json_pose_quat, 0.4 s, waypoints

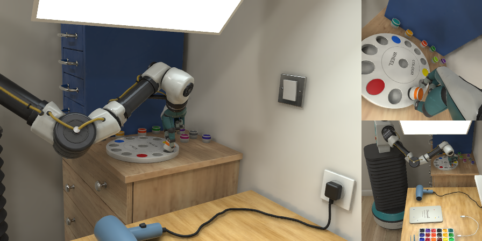R 550 -416 49, 6 -9 -99, 61 79 -3, 15, tips 15 26 124, 16 67 125, 6 44 66, -10 41 58, -21 40 53. Base. Camera -275 -1099 377, 77 60 -23, 63 -78 5
{"arm": {"position": [0.550, -0.416, 0.049], "rotation": [0.045, 0.324, 0.945, -0.032], "gripper": 0.015, "thumb": [0.015, 0.026, 0.124], "index": [0.016, 0.067, 0.125], "middle": [0.006, 0.044, 0.066], "ring": [-0.010, 0.041, 0.058], "little": [-0.021, 0.040, 0.053]}, "base": [0.000, 0.000, 0.000]}

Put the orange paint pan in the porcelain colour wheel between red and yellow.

{"arm": {"position": [0.545, -0.412, 0.049], "rotation": [0.189, 0.321, 0.925, -0.070], "gripper": 0.001, "thumb": [0.016, 0.038, 0.121], "index": [0.017, 0.054, 0.122], "middle": [0.006, 0.045, 0.063], "ring": [-0.010, 0.041, 0.057], "little": [-0.021, 0.041, 0.051]}}
